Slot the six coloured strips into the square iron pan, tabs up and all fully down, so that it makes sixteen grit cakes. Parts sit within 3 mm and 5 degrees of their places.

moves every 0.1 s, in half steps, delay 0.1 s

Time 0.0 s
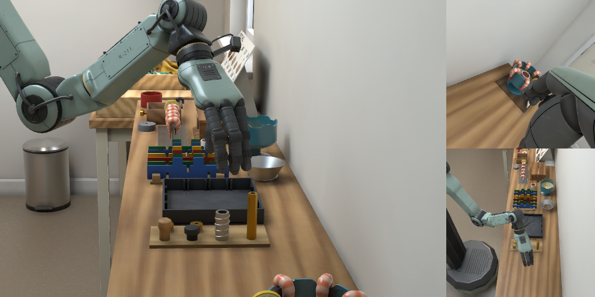C516 R500589558506600497539495408115t519487648i527625649m505626650r484626645e413580611

hold
Rm500498500
Ri497500500m500477498r500488501
Ri495500500m501448482r500451492
Ri493500499m502435455r502430465
Rm502452449r503439438
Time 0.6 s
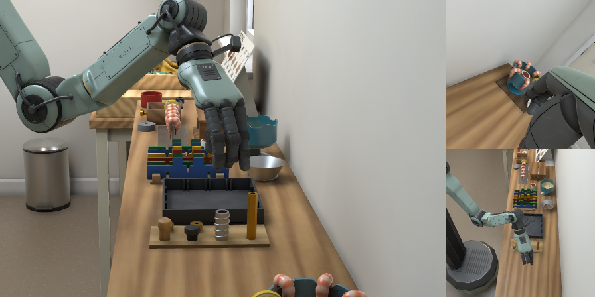C516 R500589558506600497539495408092t519487648i522624649m506573631r483577636e413580611

Rm502479463r504471444
Rm501495485
Rm501498492
Ri500501500m500500495
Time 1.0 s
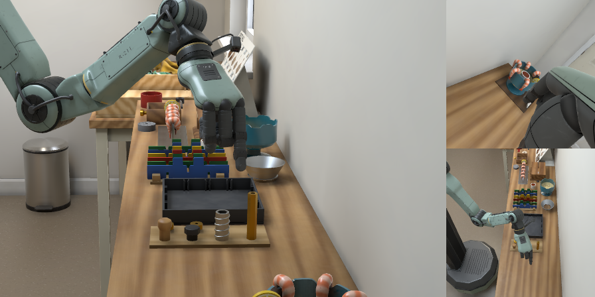C516 R500589558506600497539495408080t520487647i520621650m508552594r487548581e413580611

R499500506t500503501i500497500m500500496r500500499
R498502516t500507501i500494500
R497506534500498500500t500510501i500491500
R495508553500494500500t500511500i500490500
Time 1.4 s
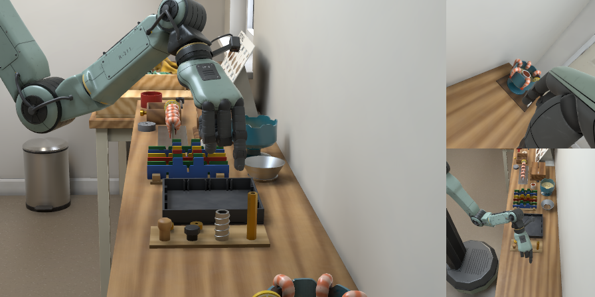C516 R500590561506600497539495408073t520492649i520616650m508552590r487548580e412581611

R491512573500484498500t500510500i500490500
R487516594500472496500t500510500i500489500
R486516600499460494500t500511500i500489500
R487516596499454492500t500512500i500489500
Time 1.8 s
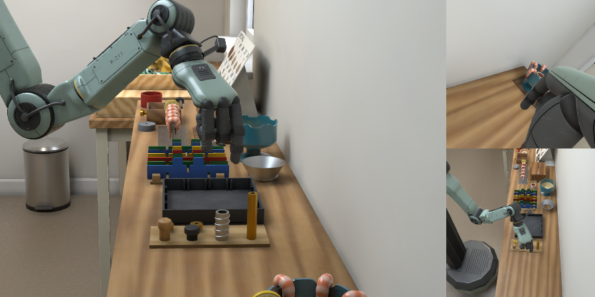C516 R498593578509600498553493415053t520505649i520602650m508552590r487548580e406586618

R489516592499450490500t500511500i500489500
R489516588497448490500t500510500i500489500
R488516584495448490500t500510500i500489500
R490514585495450490500t500510500i500489500
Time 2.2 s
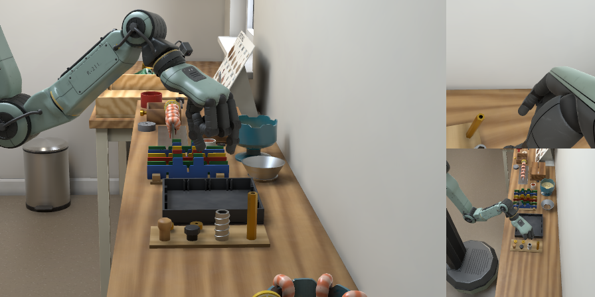C516 R495596598516599500580487441033t520518649i520589650m508552590r487548580e392592624

R491514587495450490500t500510500i501489500
R489516590495448488500t500510500i501489500
R489518592495448488500t500510500i501494500
R487516594493450489500t500511500i500495500
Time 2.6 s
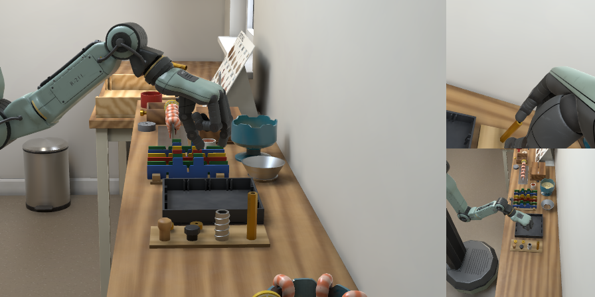C516 R493599618523597502595478476014t520530649i521575650m508552590r487548580e380596628

R487516594491450489500t500502499i500496499m500500499
R489518596491450489500t500504498i501491498m500500497r500500497
R489518596491450487500t500501500i500499500m500501500r499500500
R489518596489450487500t500500501m500500501
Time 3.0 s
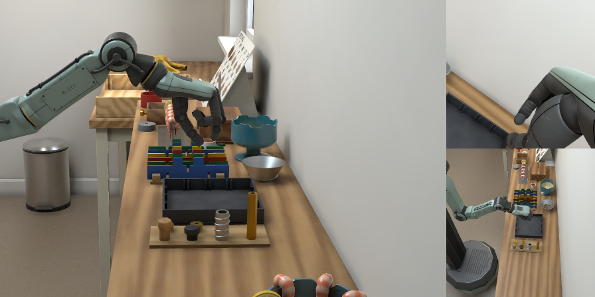C516 R491603639530595504594470514004t520537648i522568649m508552588r487548578e371597630

R489516596489452487500t500504500i500498500m499500500r500501500
R489516596489452487500t499500500i500502500m500500501r500500501
R489518594487450487500t500501500i500501500
R491518591485452487500t500501501i500504501
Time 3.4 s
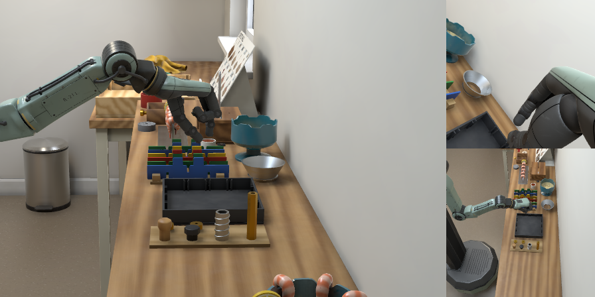C516 R488606660537593507579465550003t519539648i522569650m508553589r486549579e367598631

R491514589485452487500t500501500
R491516589485452487500
R491516587482452486500
R490514585482454486500i499500500
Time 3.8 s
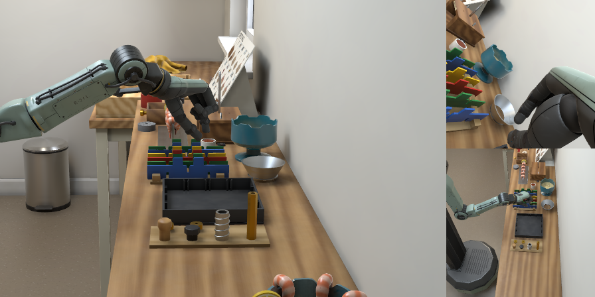C516 R486610682544589509549468581003t520540648i522572650m508553590r486548580e371597633

R490514585481454486500
R491516591481454486500
R490518598481456486500
R490518601483462488500
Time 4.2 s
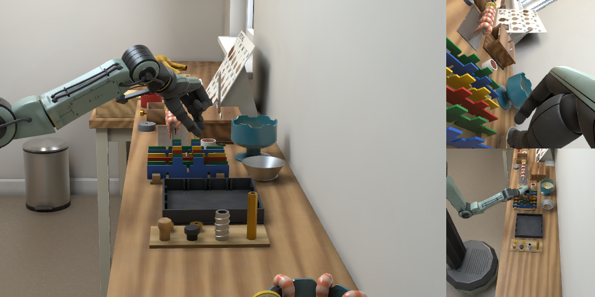C516 R484613699550586511520477595004t520540648i521572650m508553590r486548580e376596636

R491516593487472491500
R492512579493484495500
R494508557498492498500
R498506536
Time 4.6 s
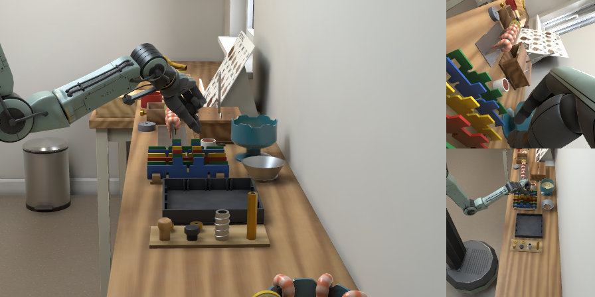C516 R482616718553584512501485599004t520540648i521572651m508553590r486548580e383594642

R500502518
R501500506
hold
hold
R500502500
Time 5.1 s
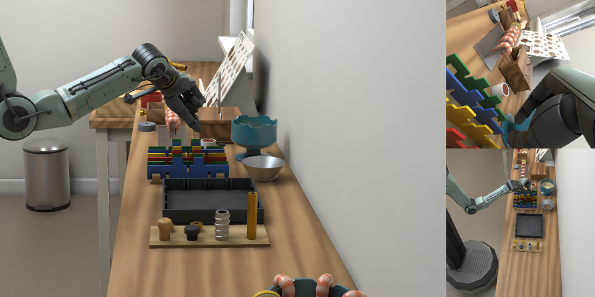C516 R482617722552584513501485599004t520540648i521572651m508553590r486548580e384594644

R498514502
R498530504
R499544506
R499552506
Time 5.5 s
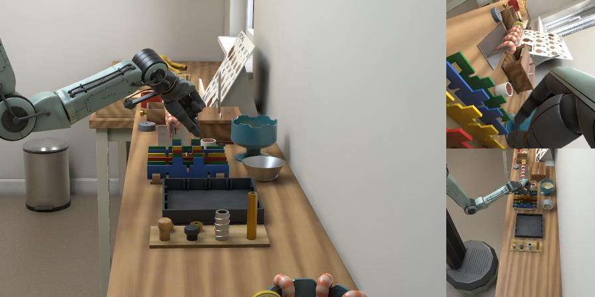C516 R482621723552584513501485599004t520540648i521572651m508553590r486548580e383594644

R500546504500498498500
R500534502t500501500i500497500
R500524500t500504500i501494500
R500518500i501494500
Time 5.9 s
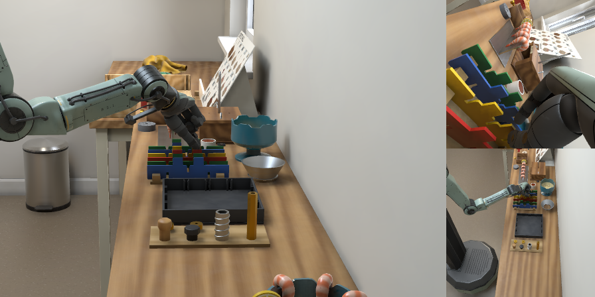C516 R482630723553584513500485599003t520540648i521571651m508553590r486548580e382594643

R500510500t500504500i501493500
Rt500504500i501494499
hold
Rt500501500
